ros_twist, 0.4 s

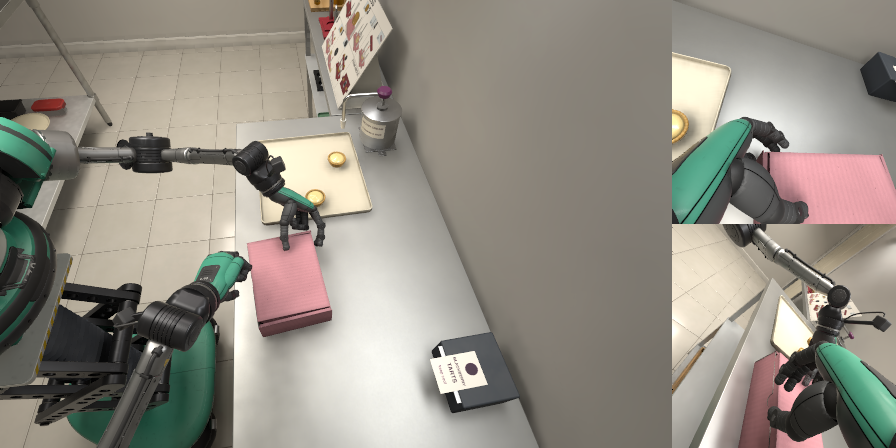R 467 -34 109, 27 17 -95, 11 97 20, 26, tips 15 27 124, 23 68 125, 6 68 126, -10 40 66, -21 39 60. L 612 68 66, -5 -78 -62, -90 -23 37, 68, tips 15 -5 125, 24 -88 125, 7 -88 125, -10 -40 66, -21 -39 59. Base. Camera 602 -353 740, 12 56 -82, 99 -16 3

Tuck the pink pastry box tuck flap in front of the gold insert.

right_twist: {linear: {x: 0.012, y: -0.089, z: 0.030}, angular: {x: 0.42, y: 0.25, z: 0.12}}
right_gripper: {position: 0.026}
right_thumb: {thumb_x: 0.000, thumb_y: 0.000, thumb_z: 0.000}
right_index: {index_x: 0.000, index_y: 0.000, index_z: 0.000}
right_middle: {middle_x: 0.000, middle_y: 0.000, middle_z: 0.000}
right_ring: {ring_x: 0.000, ring_y: 0.000, ring_z: 0.000}
right_little: {little_x: 0.000, little_y: 0.000, little_z: 0.000}
left_twist: {linear: {x: -0.003, y: 0.002, z: -0.004}, angular: {x: 0.01, y: -0.22, z: 0.00}}
left_gripper: {position: 0.068}
left_thumb: {thumb_x: -0.002, thumb_y: 0.000, thumb_z: 0.000}
left_index: {index_x: 0.000, index_y: 0.000, index_z: 0.000}
left_middle: {middle_x: 0.000, middle_y: 0.000, middle_z: 0.000}
left_ring: {ring_x: 0.000, ring_y: 0.000, ring_z: 0.000}
left_little: {little_x: 0.000, little_y: 0.000, little_z: 0.000}
cmd_vel: {linear: {x: 0.000, y: 0.000}, angular: {z: 0.000}}
